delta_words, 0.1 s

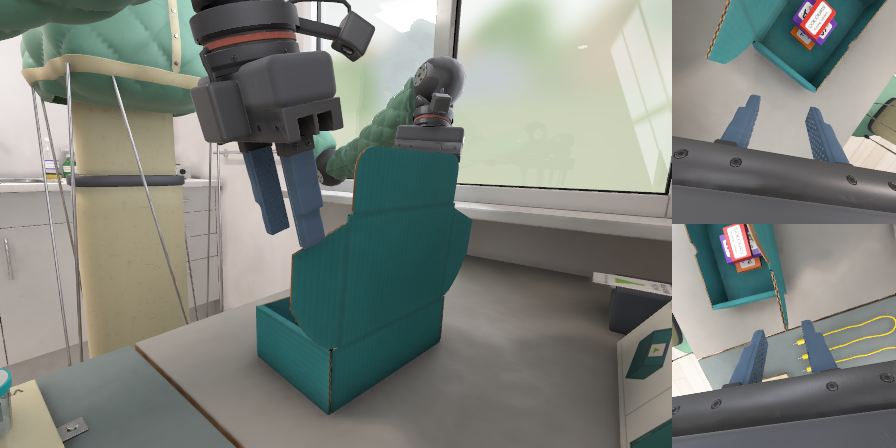R -36 47 270, 18 96 23, 68 5 -73, 39. L 146 47 566, -16 96 -23, -92 -6 39, 52. Base. Camera 1004, 0 17 99, 100 -2 0

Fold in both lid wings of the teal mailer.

R right 0 tipaway 0 L right 27 up 12 near 24 cw 9 tipleft 1 close 4 B500500500
